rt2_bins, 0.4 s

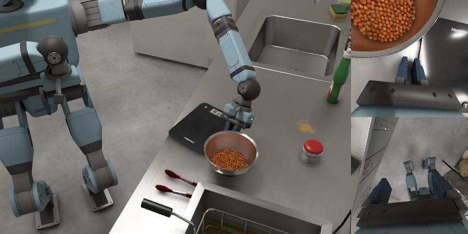R 504 90 260, 0 0 -100, 0 -100 0, 94. L 602 582 25, 26 -48 -84, -88 -47 0, 14. Camera 1401 62 956, -69 28 -67, 38 92 -1

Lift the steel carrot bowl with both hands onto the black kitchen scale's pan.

0 128 128 128 128 128 128 0 122 125 128 128 128 127 216
